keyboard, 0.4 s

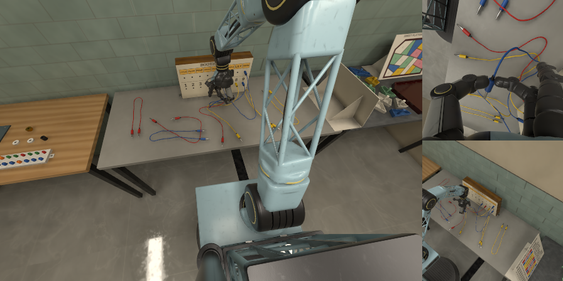R 70 603 643, 10 99 -12, -53 16 83, 8, tips 0 -18 157, 30 99 175, 0 13 159, -30 98 175. Base. Camera 781, 0 85 53, 100 0 0

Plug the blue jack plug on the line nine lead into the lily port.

> d60 r12 w54 k1 q14 x8
